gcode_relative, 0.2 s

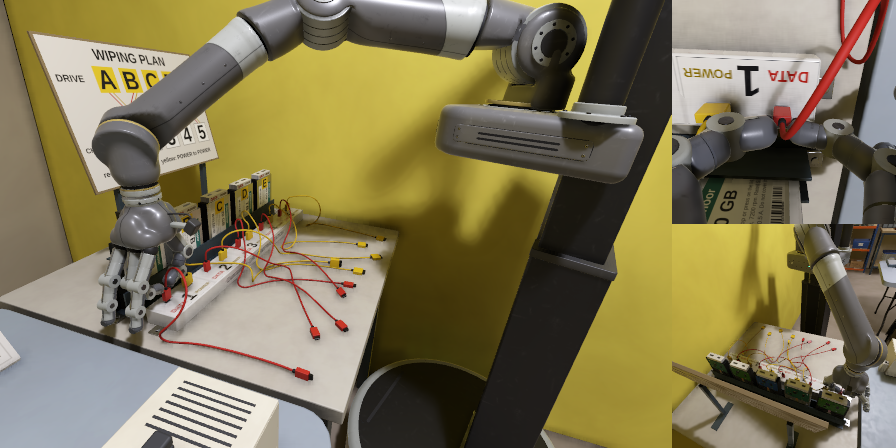R 509 499 68, -7 -4 -100, -32 95 -1, 7, tips 0 -17 159, 30 95 176, 0 13 161, -30 94 176. Base. Camera -53 755 454, 52 -76 -39, -80 -59 8

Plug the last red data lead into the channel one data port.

G91 G1 X-0.3 Y-0.8 Z-3.9 A0.0 B0.0 C0.0 S0.0
